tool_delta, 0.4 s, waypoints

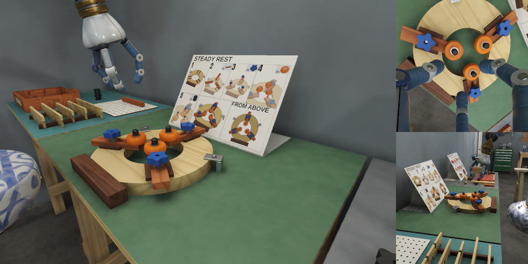R -182 70 531, 21 96 17, 91 -13 -39, 55, tips 0 -36 147, 31 17 147, -30 18 147. Base. Camera 279, 0 35 94, 100 1 0

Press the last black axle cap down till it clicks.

R474487470491513500510t500497500i503502500m496502500 B500500500
